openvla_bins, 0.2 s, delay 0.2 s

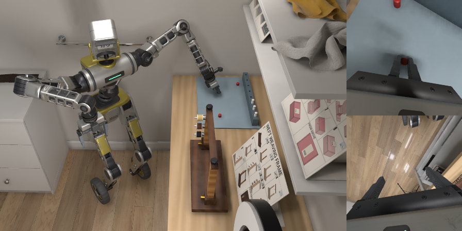R -364 103 1598, 0 73 68, 79 -42 45, 110. L 294 -162 2243, 49 56 67, 22 66 -72, 19. Base. Camera 1437, 0 -73 -68

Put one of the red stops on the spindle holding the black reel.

128 128 128 128 128 128 255 127 122 121 128 129 127 1 128 128 128
